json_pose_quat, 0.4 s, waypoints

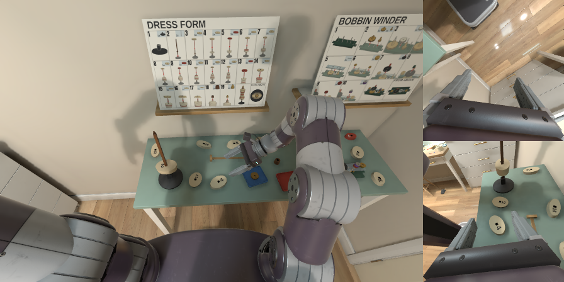R 410 -97 145, -11 79 -60, 99 14 -1, 77. L 112 482 250, 1 4 -100, -67 75 2, 94. Base. Camera 17 -3 785, 63 -3 -77, -4 -100 0
{"right": {"position": [0.410, -0.097, 0.145], "rotation": [0.340, -0.589, -0.672, -0.293], "gripper": 0.077}, "left": {"position": [0.112, 0.482, 0.250], "rotation": [0.011, -0.356, 0.934, 0.015], "gripper": 0.094}, "base": [0.000, 0.000, 0.000]}

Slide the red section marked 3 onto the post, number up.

{"right": {"position": [0.391, -0.262, 0.146], "rotation": [0.348, -0.566, -0.694, -0.279]}, "left": {"position": [0.113, 0.481, 0.251], "rotation": [0.008, -0.355, 0.935, 0.016]}}
